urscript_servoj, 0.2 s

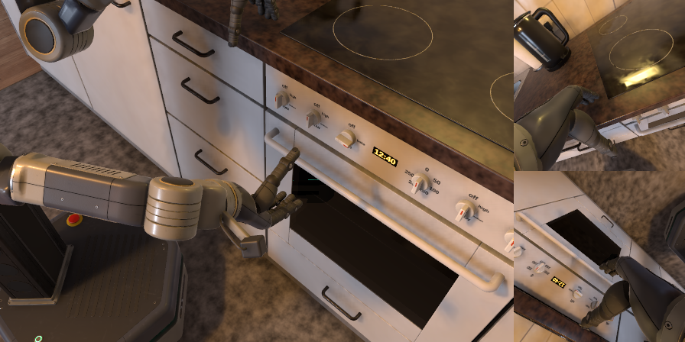R joints -9 7 24 81 46 -62 105, 550 -143 819, 71 71 0, 4 -4 -100, 96, tips 15 -12 123, 21 106 124, 4 106 126, -13 107 122, -28 104 102. L joints -54 31 39 101 -48 -97 52, 490 126 935, 8 -11 -99, -62 -79 4, 96, tips 15 12 123, 21 -106 124, 4 -106 125, -13 -107 122, -28 -104 102. Torso joints 604. Camera 499 -604 1386, -1 65 -76, 100 -1 -2
servoj([-0.1637, 0.1201, 0.4141, 1.4181, 0.8031, -1.0838, 1.8399]) # right
rq_move(0) # right
set_thumb([0.015, -0.012, 0.123]) # right
set_index([0.021, 0.106, 0.124]) # right
set_middle([0.004, 0.106, 0.126]) # right
set_ring([-0.013, 0.107, 0.122]) # right
set_little([-0.028, 0.104, 0.102]) # right
servoj([-0.9441, 0.5400, 0.6759, 1.7627, -0.8441, -1.6992, 0.9015]) # left
rq_move(0) # left
set_thumb([0.015, 0.012, 0.123]) # left
set_index([0.021, -0.106, 0.124]) # left
set_middle([0.004, -0.106, 0.125]) # left
set_ring([-0.013, -0.107, 0.122]) # left
set_little([-0.028, -0.104, 0.102]) # left
set_torso([0.604])

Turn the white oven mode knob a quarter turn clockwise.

servoj([-0.1574, 0.1127, 0.4184, 1.4234, 0.8110, -1.0912, 1.8297]) # right
set_ring([-0.013, 0.106, 0.122]) # right
set_little([-0.028, 0.104, 0.103]) # right
